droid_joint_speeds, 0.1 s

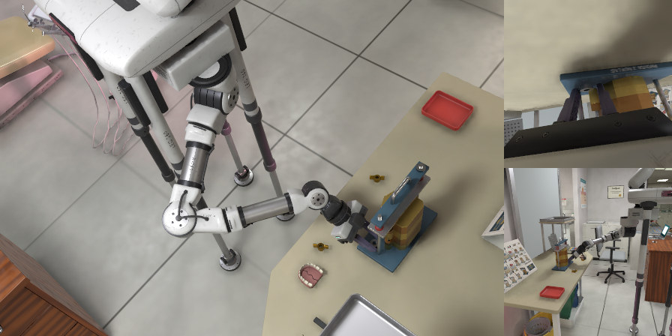R joints 66 73 -107 126 -152 55 56, 758 64 828, 70 25 -67, -35 94 -1, 33. Torso joints 643. Base. Camera 1197 -423 2298, -50 23 -84, 65 74 -18

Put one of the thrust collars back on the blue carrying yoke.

[0.01, -0.01, 0.00, 0.00, -0.01, -0.02, 0.00, 0.89, 0.000, 0.000, 0.000, 0.00]
